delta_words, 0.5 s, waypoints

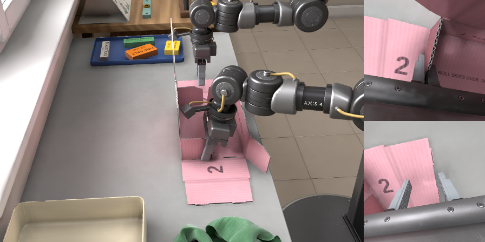R 40 750 1297, -2 100 -6, -5 6 100, 55. L 40 758 924, -26 97 -1, -5 0 100, 3. Base. Camera 775, -1 58 82, 100 3 0

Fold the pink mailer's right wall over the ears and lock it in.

R left 4 down 10 near 3 tipaway 0 L down 16 near 1 tipright 1 open 1 B500500500
